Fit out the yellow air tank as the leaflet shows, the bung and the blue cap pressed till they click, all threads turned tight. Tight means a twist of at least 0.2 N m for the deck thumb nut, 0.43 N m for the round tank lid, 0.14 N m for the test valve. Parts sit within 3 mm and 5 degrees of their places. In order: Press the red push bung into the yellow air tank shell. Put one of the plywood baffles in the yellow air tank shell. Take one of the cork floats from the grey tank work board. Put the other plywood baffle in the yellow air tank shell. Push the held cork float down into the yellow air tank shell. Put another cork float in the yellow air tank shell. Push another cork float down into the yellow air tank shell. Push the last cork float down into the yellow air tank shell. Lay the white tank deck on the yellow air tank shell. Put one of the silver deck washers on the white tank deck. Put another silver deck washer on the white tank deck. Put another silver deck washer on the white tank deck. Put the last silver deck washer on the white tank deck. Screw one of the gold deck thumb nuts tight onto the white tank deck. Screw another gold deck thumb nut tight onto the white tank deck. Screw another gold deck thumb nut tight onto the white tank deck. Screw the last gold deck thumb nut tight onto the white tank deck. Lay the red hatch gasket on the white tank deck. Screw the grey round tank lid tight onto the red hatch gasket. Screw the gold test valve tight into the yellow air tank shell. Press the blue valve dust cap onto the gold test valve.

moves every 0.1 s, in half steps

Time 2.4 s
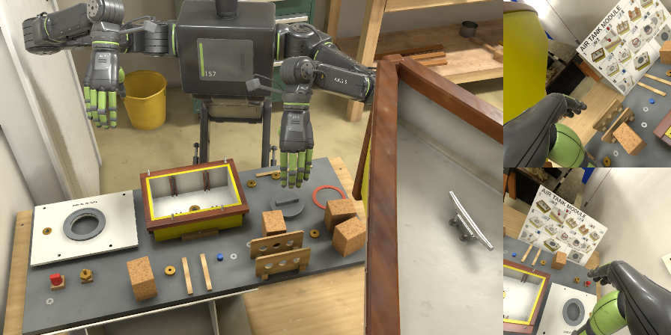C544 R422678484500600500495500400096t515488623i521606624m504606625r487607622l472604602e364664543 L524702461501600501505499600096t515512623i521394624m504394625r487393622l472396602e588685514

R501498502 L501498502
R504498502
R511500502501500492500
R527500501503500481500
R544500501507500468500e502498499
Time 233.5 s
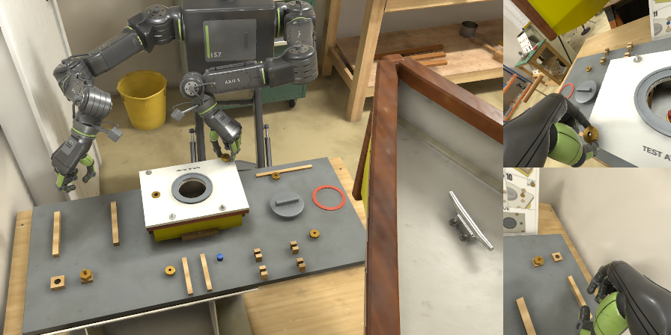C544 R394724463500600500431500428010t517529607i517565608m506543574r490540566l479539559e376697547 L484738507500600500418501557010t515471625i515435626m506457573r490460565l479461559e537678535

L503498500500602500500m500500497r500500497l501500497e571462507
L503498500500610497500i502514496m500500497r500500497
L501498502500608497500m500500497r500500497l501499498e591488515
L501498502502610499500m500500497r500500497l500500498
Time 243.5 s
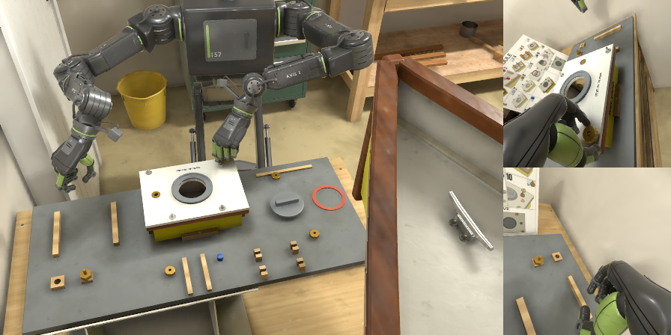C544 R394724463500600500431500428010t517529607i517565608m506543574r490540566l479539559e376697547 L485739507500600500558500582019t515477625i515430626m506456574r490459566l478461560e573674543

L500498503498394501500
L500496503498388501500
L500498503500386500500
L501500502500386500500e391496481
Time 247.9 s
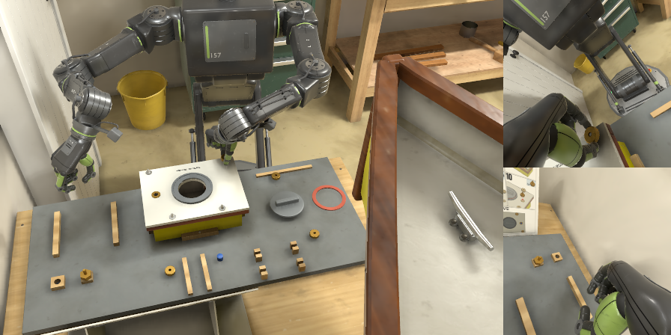C544 R393724463500600500431500428010t517529607i517565608m506543574r490540566l479539559e376697547 L484739507486599494532499405013t514473624i515434625m506455562r490457556l478458550e549690535

L512502511474444554500t501505500i500494500m500500502r500501502l500501501e655542541
L508502511469442553500i500496500m500501506r500502506l501502505e646548559
L505504511462442551500r500501504l501501504e628546569
L504504512457442547500m500500506r500503504l501501506e610542574
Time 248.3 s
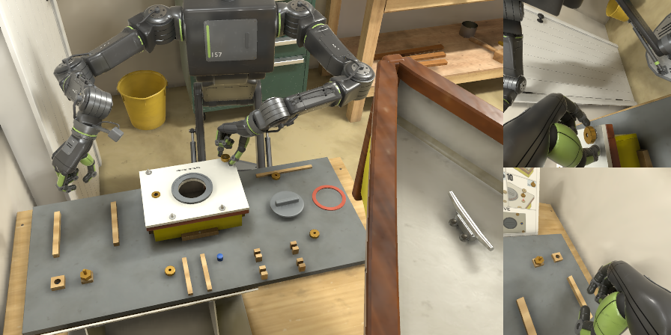C544 R394724463500600500431500428010t517529607i517565608m506543574r490540566l479539559e376697547 L485739507461583460569498428020t514477624i515429625m506456567r490458560l478460554e580699547

L502502513460452537500t501501500m500500506r500502504e576528560
L499500513468464527500m500500502l500501504
L499496508481480518500m500500502
L500496507m500500502r500500502
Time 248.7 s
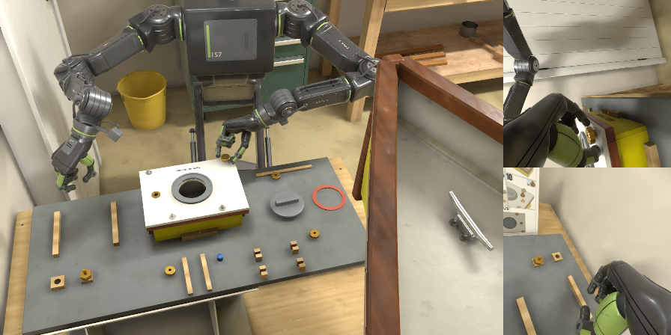C544 R394724463500600500431500428010t517529607i517565608m506543574r490540566l479539559e376697547 L485739508461562432587499450020t515478624i515429625m506456572r490461564l478461559e592703556

L501498504r500499502
L500498503498500501500l501500500
hold
hold
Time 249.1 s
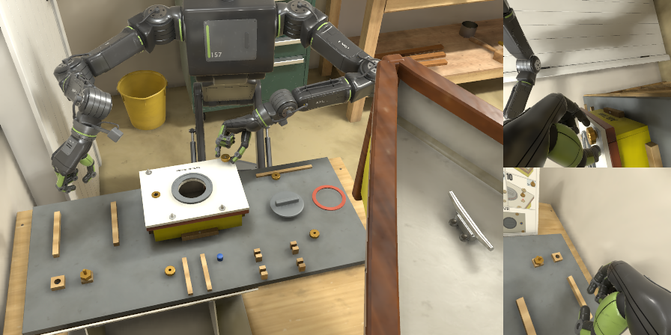C544 R394724463500600500431500428010t517529607i517565608m506543574r490540566l479539559e376697547 L485739508461561431587500450020t515478624i515429625m506456574r490460566l479461559e592703557

L501498504502484499500
L497498507502466499500e490526500
L492496510500454500500e476572504
L493496505498446501500e458592503
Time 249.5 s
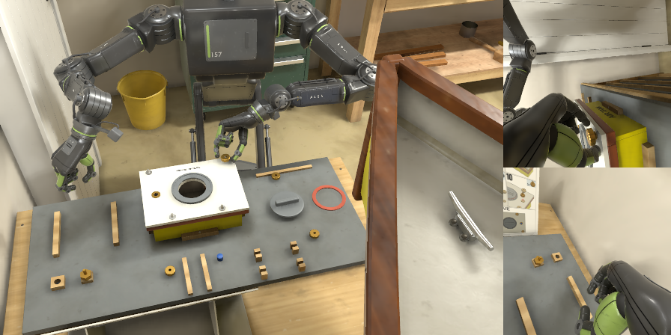C544 R394724463500600500431500428010t517529607i517565608m506543574r490540566l479539559e376697547 L485739509476562425595499469020t515478624i515429625m506456574r490460566l479461559e590710557

L493496500498438501500
L491496501498432501500
L491496501498434501500
L494494502498446501500
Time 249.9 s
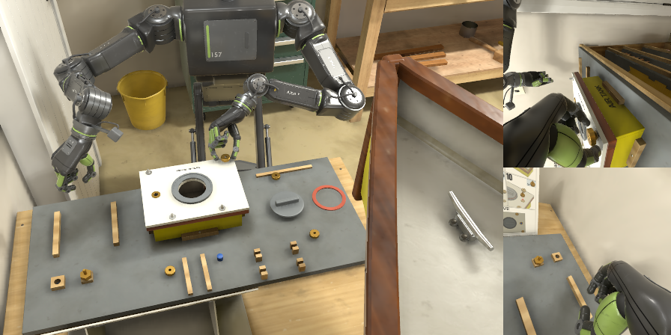C544 R393724463500600500431500428010t517529607i517565608m506543574r490540566l479539559e376697547 L484739508513562423599500516020t515478624i515429625m506456574r490460566l479461559e574726554

L497496502497464500500
L500498503499482498500
hold
hold
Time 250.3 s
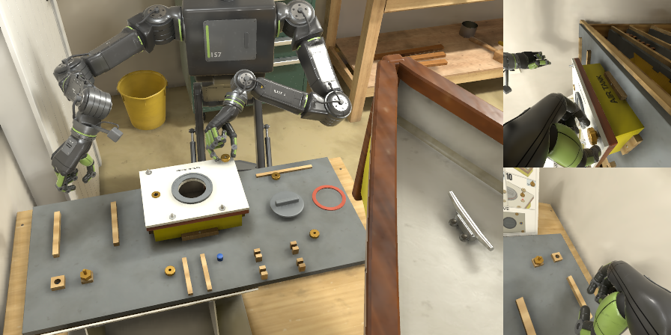C544 R394724463500600500431500428010t517529607i517565608m506543574r490540566l479539559e376697547 L484738508526562426594500533020t515478624i515429625m506456574r490460566l479461559e566729552

hold
hold
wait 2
L502498503
L503498505t500496500i500505500
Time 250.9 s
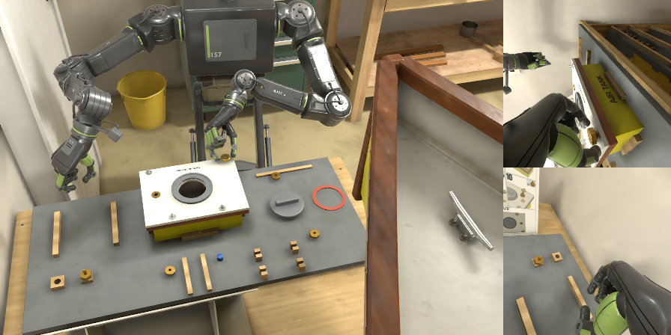C544 R394724463500600500431500428010t517529607i517565608m506543574r490540566l479539559e376697547 L484738508526562426595500533020t515478624i515429625m506456574r490460566l479461559e566729552

hold
Lt500496500i500505500
Lt500496500i500505500
Li500505500
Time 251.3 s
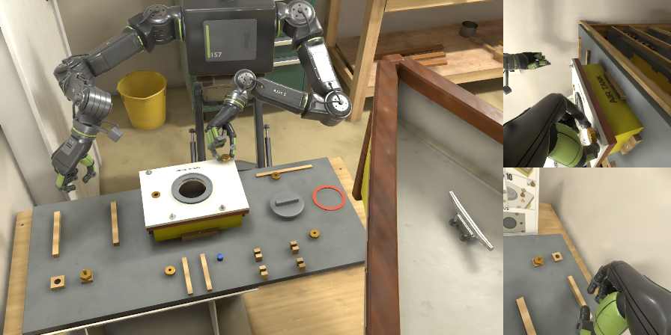C544 R394724463500600500431500428010t517529607i517565608m506543574r490540566l479539559e376697547 L484739509526562426595500533013t515473624i515434626m507456574r490460566l479461559e566729552

Lt500496500i500501500
Lt499500500i500503499
Lt501482494i503520493m500500499r500500498l500500499
Lt504465484i507537482m500500497r500500497l500500497
Lt506454474i510546471r500500497
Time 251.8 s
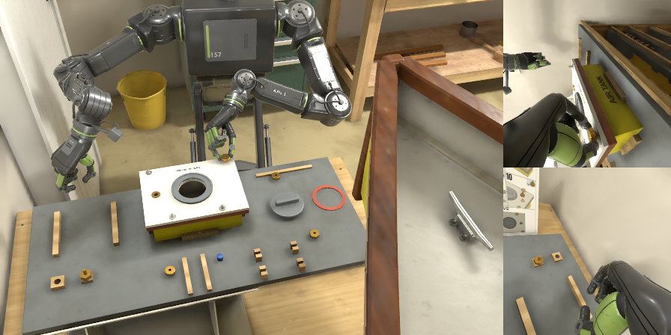C544 R393724463500600500431500428010t517529607i517565608m506543574r490540566l479539559e376697547 L484739509526562426595500532007t515469624i515438625m507456572r490460564l479461557e566729552

L504498502498502501500m500500497r500500497l501499497
L506498501498510501500m500500497r500500497
L504498499500518500500i510545471m500500497r500500497l501499498
L506498498502524499500t506457475m500500497r500500497l500500498
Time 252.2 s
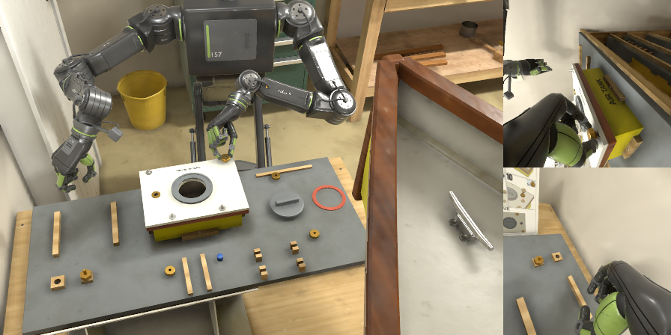C544 R394724463500600500431500428010t517529607i517565608m506543574r490540566l479539559e377697547 L484739509518562423597500523006t516467623i515437625m507456568r490460560l479460555e570728553

L506500498500530500500
L506500498500532500500m500500497r500499497l500500498
L505500497500532500500
L505500497500530500500t505459476i511546470m500500497l500499498
